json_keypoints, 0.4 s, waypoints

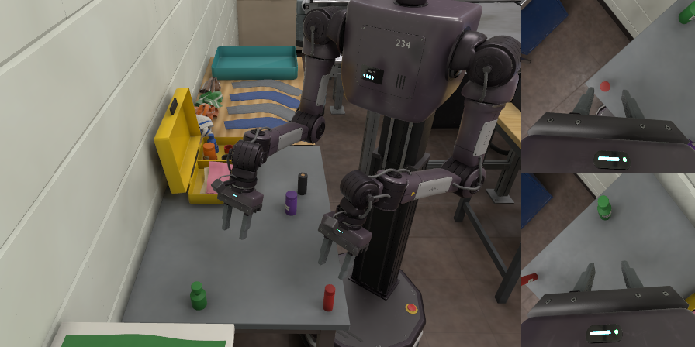R 541 -168 147, 31 1 -95, 4 -100 0, 49. L 483 96 143, 31 -4 -95, -13 -99 0, 51. Base. Camera 1102 405 905, -62 -53 -59, -64 77 -2
{"right": {"points": [503.5, -169.7, 260.7, 539.2, -133.5, 146.7, 542.0, -202.5, 146.5]}, "left": {"points": [446.7, 100.9, 256.8, 478.6, 61.1, 142.5, 488.1, 131.5, 142.7]}, "base": [0.0, 0.0, 0.000]}

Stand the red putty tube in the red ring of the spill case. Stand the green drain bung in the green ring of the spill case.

{"right": {"points": [581.0, -165.3, 244.2, 616.7, -129.4, 130.1, 618.9, -198.4, 129.9]}, "left": {"points": [446.2, 103.7, 242.9, 478.5, 65.6, 128.6, 487.0, 133.1, 128.8]}, "base": [0.0, 0.0, 0.001]}
